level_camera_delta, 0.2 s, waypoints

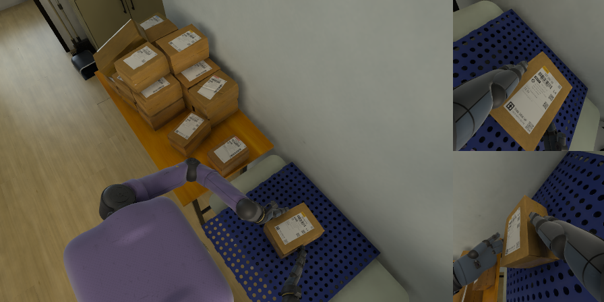R 165 1111 221, -48 1 88, 77 48 42, 21, tips 52 88 63, 26 125 90, 7 125 90. L 180 1092 309, 69 43 -58, -16 -69 -70, 27, tips 52 -88 63, 26 -130 84, 7 -130 84. Camera 1198, -3 86 51, 100 4 0

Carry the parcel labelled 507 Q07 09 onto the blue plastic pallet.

R495501500500498501484t500500500i500495505m500495505 L502500488495504498485t499499500i500514513m500514514
